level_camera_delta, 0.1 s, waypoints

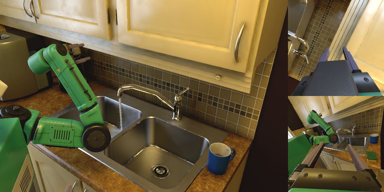R -109 418 336, -1 7 100, 93 38 -2, 80. L -238 321 943, 35 18 92, -39 -86 32, 45. Camera 886, 0 48 88, 100 0 0

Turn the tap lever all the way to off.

R500500500500500500500 L525513490503508517500
